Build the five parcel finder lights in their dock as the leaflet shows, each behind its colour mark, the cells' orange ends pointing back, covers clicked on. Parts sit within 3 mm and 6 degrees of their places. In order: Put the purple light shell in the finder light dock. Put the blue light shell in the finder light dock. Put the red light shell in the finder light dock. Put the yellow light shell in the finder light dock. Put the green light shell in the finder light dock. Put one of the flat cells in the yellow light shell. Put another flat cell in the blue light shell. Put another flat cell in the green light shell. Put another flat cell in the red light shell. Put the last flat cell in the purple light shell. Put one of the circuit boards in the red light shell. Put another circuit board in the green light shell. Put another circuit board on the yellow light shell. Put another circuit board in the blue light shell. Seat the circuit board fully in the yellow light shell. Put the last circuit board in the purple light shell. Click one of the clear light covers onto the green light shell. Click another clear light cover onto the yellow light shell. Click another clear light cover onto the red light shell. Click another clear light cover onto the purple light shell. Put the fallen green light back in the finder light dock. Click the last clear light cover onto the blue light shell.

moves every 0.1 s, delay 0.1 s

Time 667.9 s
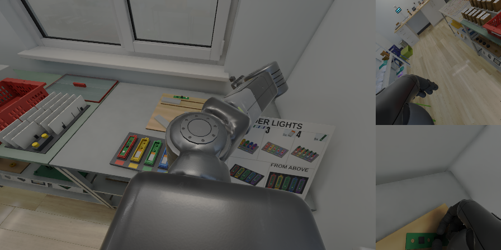C548 R592653424500600500595500531002t518533606i518557608m506543572r490540563l479539557e558563349 L369525216500600500599500485096t515512623i521394624m504394625r487393622l472396602e413529158 E419547

Rm500500497l500501498
Rr499501498
R499496499
R498485499e507495493
R496472496501501500500e511483492
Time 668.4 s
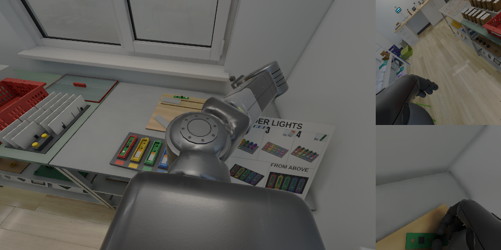C548 R592651424500600500595500531002t518534606i518557608m507543569r490541561l479540555e559562348 L368525216500600500599500485096t515512623i521394624m504394625r487393622l472396602e413529158 E419547

R483465487500505500500e510469491
R466468477500508500500e505460493
R451479469500511500500m500501499r500501499
R445490463500513500500t501503498i501496498m500501498l500500499
R442498461499514500500t501504498i501495498r500501498
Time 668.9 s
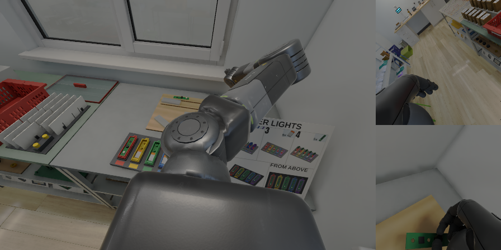C547 R574639412500600501599499516002t518534606i518557608m507544568r490541560l478540555e561545344 L368525216500600500599500485096t515512623i521394624m504394625r487393622l472396602e413529158 E419547

R442500461499514500500m500500498r500501498l500501498e494491503
R441500460499514501500t500505498m500500497r500501498e494497505
R441499460499514501500i501495497r500501498l500501498e492500507
R441499460499514500500e490503510
R440500460499514500500e486508514
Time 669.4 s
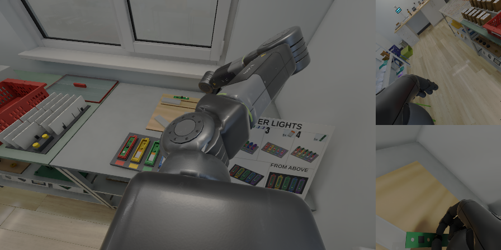C547 R545639392501600501600499492002t518534607i519557609m507544564r490542557l478542552e558542347 L368525216500600500599500485096t515512623i521394624m504394625r487393622l472396602e413529158 E419547

R441500461499514501500e485510515
R441500461499514501500e482514517
R442499461499514500500e480515518
R440499460499514500500e475516520
R440500460499514501500e472517520
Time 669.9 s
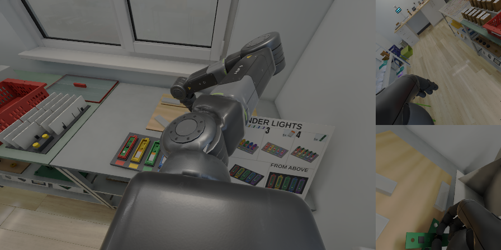C547 R513639371501600500594500466002t518534607i519557608m507544564r490542557l478542552e549548355 L369525217500600500599500485096t515512623i521394624m504394625r487393622l472396602e413529158 E419547

R440500460500515501500e468517520
R441500460500515500500e464517520
R441499460499514500500e460517519
R441499461499514501500
R442499462499514501500
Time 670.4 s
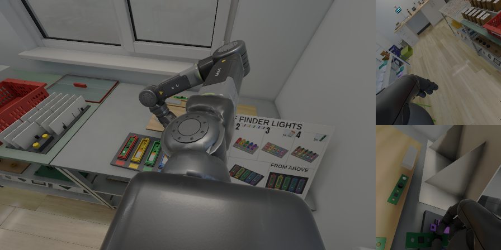C547 R487639353501600501584500446002t518534607i519557608m507544564r490542557l478542552e530556365 L368525217500600500599500485096t515512623i521394624m504394625r487393622l472396602e413529158 E419547

R446500464499513501500
R454502468499511500500
R469509479500508501500
R483515488
R495512496
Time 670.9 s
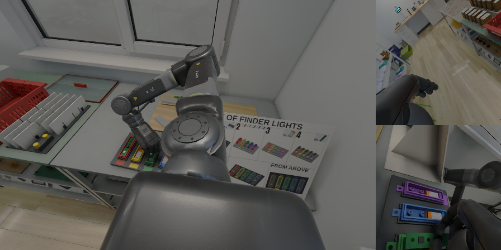C547 R468643341501600501574500433002t518534607i519557608m507544564r490542557l478542552e513561369 L369525217500600500599500485096t515512623i521394624m504394625r487393622l472396602e414529158 E419547

Rt500504498r500500499
Rt500503498i500497498m500500501r500500501l501499501
Rm500500502
Rr500499502l501499502
Rm500500502r500499502
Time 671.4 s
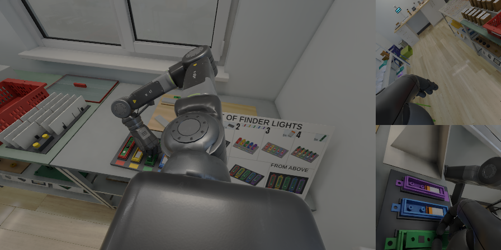C547 R467644341500600500574500433002t518534606i518557608m507544566r490542559l479540553e512561369 L369525217500600500599500485096t515512623i521394624m504394625r487393622l472396602e414529158 E419547

hold
R501499499
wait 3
R501500499500499499500
R501501499500497499500
R501504499500497500500
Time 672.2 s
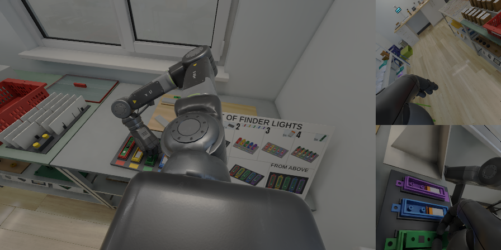C547 R468645340501600500576500434002t518534606i518557608m507544567r490541560l479540554e511561369 L369525217500600500599500485096t515512623i521394624m504394625r487393622l472396602e414529158 E419547

R500505499
R500505499
R500505499
hold
R500501499
